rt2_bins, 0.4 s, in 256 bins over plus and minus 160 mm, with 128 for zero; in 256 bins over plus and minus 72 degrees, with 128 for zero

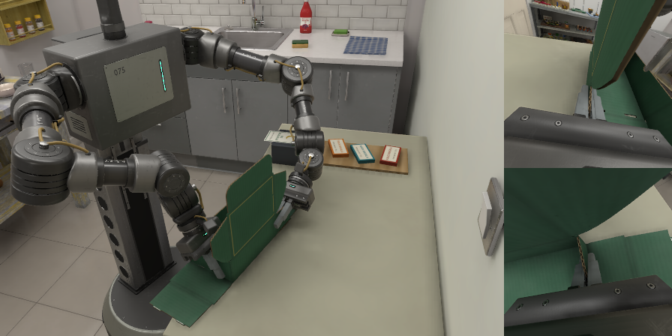R 598 -202 21, 49 4 -87, 8 -100 0, 2. L 614 -5 47, 9 -94 -34, -100 -8 -2, 3. Base. Camera 1109 -656 734, -55 64 -53, 77 63 -5

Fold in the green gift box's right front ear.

0 128 128 128 128 128 128 255 128 128 128 128 128 128 224 128 128 128
